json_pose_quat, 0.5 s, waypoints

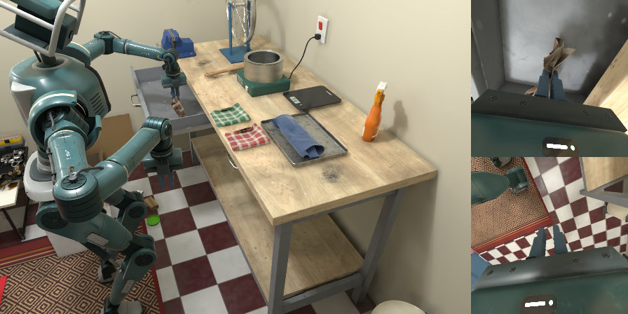R 283 -314 922, 0 0 -100, 98 -18 0, 16. L 452 374 845, -1 0 -100, 100 0 -1, 5. Base. Camera 214 -1145 1647, 26 75 -61, 94 -34 -1
{"right": {"position": [0.283, -0.314, 0.922], "rotation": [0.000, -0.768, -0.641, 0.000], "gripper": 0.016}, "left": {"position": [0.452, 0.374, 0.845], "rotation": [0.000, -0.706, -0.709, 0.004], "gripper": 0.005}, "base": [0.000, 0.000, 0.000]}

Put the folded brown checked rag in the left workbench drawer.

{"left": {"position": [0.478, 0.374, 0.835], "rotation": [0.000, -0.705, -0.710, 0.002]}}
